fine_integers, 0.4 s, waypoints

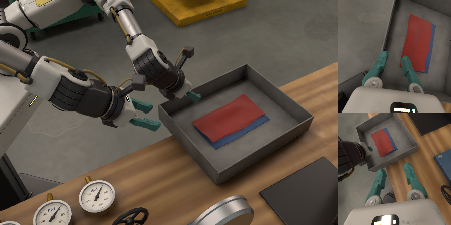R 534 -5 193, 62 43 -65, 57 -82 0, 40. L 585 199 87, 41 47 -78, 76 -65 0, 29. Camera 710 -485 757, -18 65 -73, 96 26 0
53394,-517,19287,-25261,-7976,-11622,3960,58471,19885,8670,-24815,-11367,-8736,2889

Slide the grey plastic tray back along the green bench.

53410,-571,19345,-25295,-8034,-11644,3959,53814,19931,10103,-23574,-10873,-10515,3613
